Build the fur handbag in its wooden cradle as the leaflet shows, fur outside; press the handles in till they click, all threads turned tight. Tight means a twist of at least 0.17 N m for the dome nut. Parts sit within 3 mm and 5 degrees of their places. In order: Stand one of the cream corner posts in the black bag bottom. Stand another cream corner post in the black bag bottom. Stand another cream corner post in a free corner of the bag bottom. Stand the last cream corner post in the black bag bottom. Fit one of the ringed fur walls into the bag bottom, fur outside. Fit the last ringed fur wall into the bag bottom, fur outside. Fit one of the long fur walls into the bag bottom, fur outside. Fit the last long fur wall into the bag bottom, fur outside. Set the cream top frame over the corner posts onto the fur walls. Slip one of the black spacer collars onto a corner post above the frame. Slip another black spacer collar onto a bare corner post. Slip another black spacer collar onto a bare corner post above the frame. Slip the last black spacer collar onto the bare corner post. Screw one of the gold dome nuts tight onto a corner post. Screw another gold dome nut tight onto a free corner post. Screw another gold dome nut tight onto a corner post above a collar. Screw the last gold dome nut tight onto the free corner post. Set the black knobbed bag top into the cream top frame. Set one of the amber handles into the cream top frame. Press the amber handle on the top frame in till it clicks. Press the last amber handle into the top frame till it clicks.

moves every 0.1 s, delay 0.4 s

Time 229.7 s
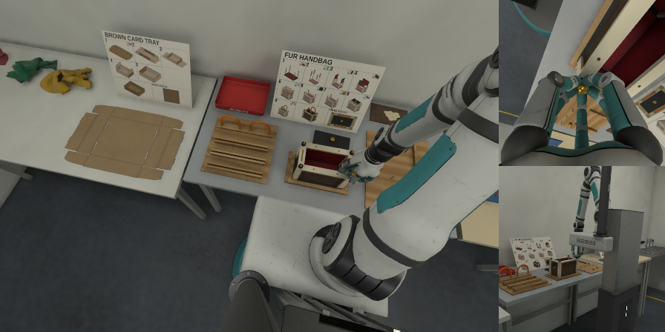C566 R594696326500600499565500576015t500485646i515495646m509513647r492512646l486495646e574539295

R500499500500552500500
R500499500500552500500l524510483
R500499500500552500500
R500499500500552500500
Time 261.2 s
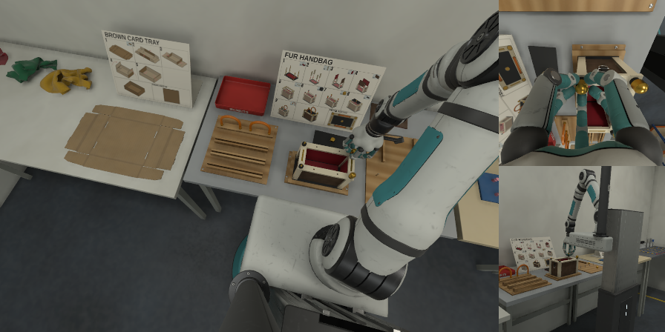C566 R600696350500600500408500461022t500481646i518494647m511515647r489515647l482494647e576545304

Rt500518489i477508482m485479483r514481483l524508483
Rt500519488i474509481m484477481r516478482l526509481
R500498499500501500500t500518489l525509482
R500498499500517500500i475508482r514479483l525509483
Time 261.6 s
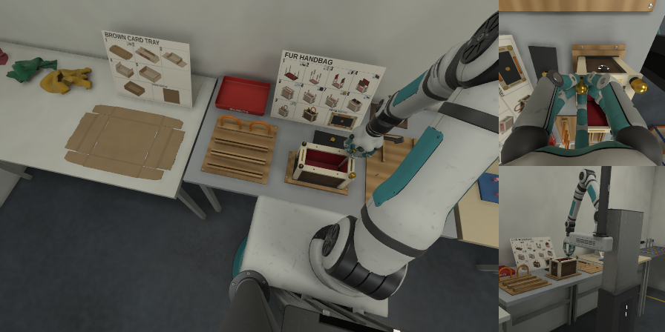C566 R600695350500600500408500461018t500481647i515495648m510514648r490513648l483494648e576545304

R500498499501538500500
R500498499501549500500
R501498499500552500500
R500498499500552500500
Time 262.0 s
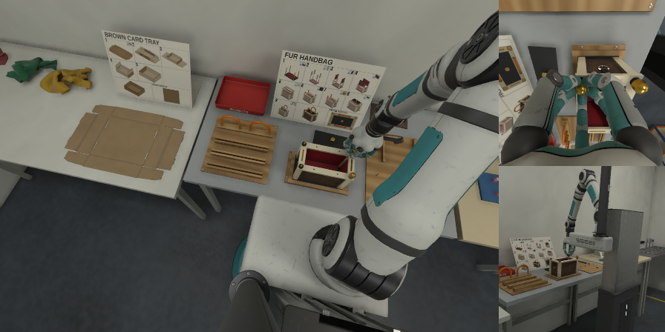C566 R600696350500600500407500462015t500484646i514495646m508513647r492512646l485495646e576545304

R500498499500552500500
R500498499500552500500
R500498499500552500500
R500498499500552500500
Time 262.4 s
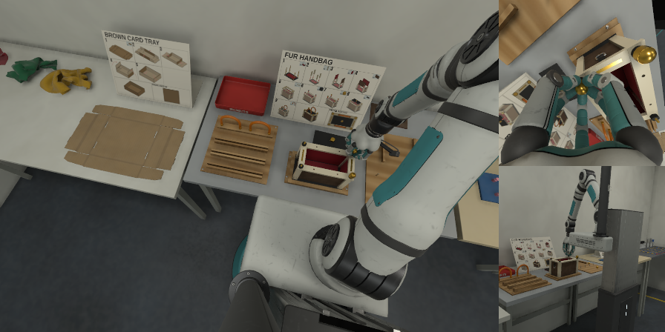C566 R600696350500600500404500527015t500484646i514495646m508513647r492512646l485495646e576545304

R500498499500552500500i475509482m486477482r513478483
R500498499500552500500
R500498499500552500500
R500499499500552500500
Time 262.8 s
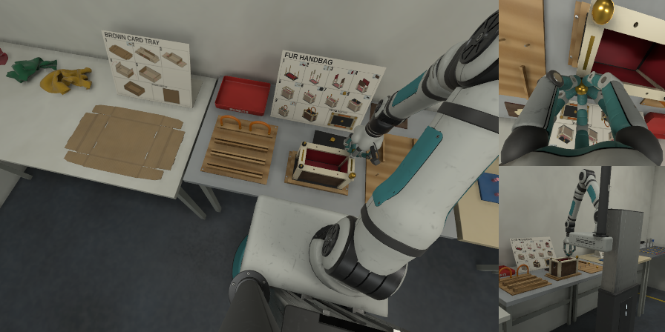C566 R600696350500600500451500587015t500484646i514495646m508513647r492512646l485495646e575545304

R500499499500552500500
R500498498500552500500
R500498498500552500500
R499499499500552500500
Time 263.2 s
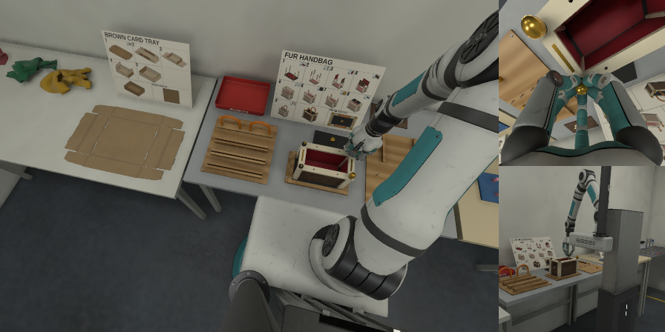C566 R600696350500600500528500596015t500484646i514495646m508512647r492512646l485495646e576545304

R499499499500552499500
R500498499500551499500
R500498499501551500500
R500499499501552500500m487476482r512477483
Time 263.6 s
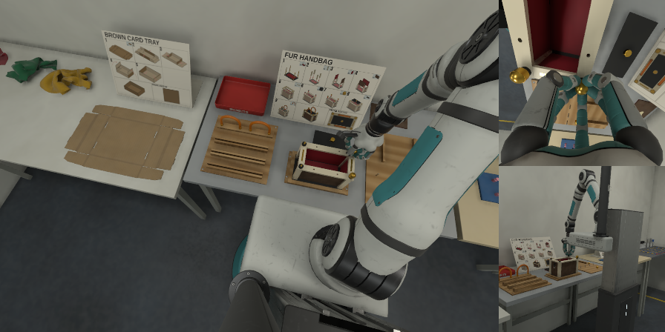C566 R600696350500600499588500548015t500484646i514495646m508512647r492512646l485495646e576545304

R500499499500552500500
R500498499500552500500
R500498499500552500500
R500499499500552500500
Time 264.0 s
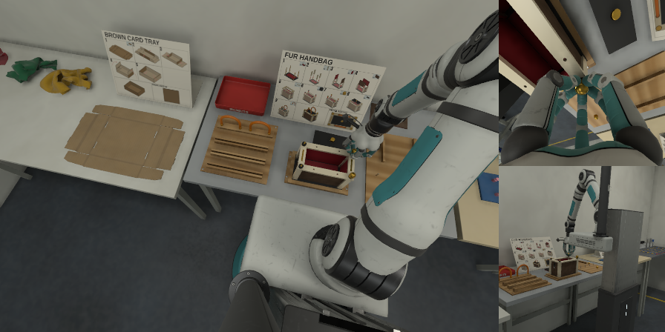C566 R600696350500600499596500472015t500484646i514495646m508512647r492512646l485495646e576545304

R500499499500552500500
R500498499500552500500
R500499499500540500500
R500499499500519500500
